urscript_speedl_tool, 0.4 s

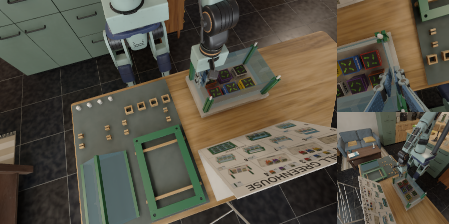R 105 548 345, 0 100 0, -95 0 -30, 9. Base. Camera 673, -4 93 37, 100 4 0

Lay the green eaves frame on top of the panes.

speedl(in_tool([0.000, 0.000, 0.000, 0.00, 0.00, 0.00]), a=5)
rq_move(225)
set_base([0.000, 0.000, 0.000])
